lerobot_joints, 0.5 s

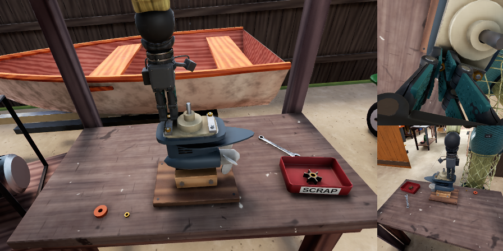R joints 137 0 7 108 -9 -30 91, 714 -156 255, 0 0 -100, -97 -22 0, 8. Torso joints 703. Base. Camera 236 -330 553, 80 20 -56, 20 -98 -7
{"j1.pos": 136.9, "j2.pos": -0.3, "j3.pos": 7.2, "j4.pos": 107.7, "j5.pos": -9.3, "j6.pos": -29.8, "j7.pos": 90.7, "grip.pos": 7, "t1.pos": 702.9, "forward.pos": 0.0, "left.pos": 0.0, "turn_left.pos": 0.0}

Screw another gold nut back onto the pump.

{"j1.pos": 137.5, "j2.pos": -9.4, "j3.pos": 0.0, "j4.pos": 107.9, "j5.pos": 14.0, "j6.pos": -29.5, "j7.pos": 125.3, "grip.pos": 0, "t1.pos": 703.5, "forward.pos": 0.0, "left.pos": 0.0, "turn_left.pos": 0.0}
